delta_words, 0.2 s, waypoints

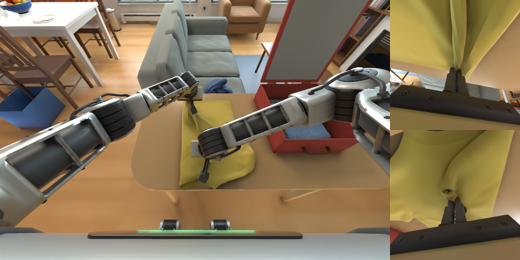R 44 489 242, 1 94 34, -100 1 1, 4. L -23 492 532, 0 87 50, -100 0 0, 3. Base. Head 0 54. Camera 515, 0 81 58, 100 0 0

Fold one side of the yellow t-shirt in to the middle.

R left 7 up 3 tipaway 0 close 2 L left 1 up 1 close 3 B500500500
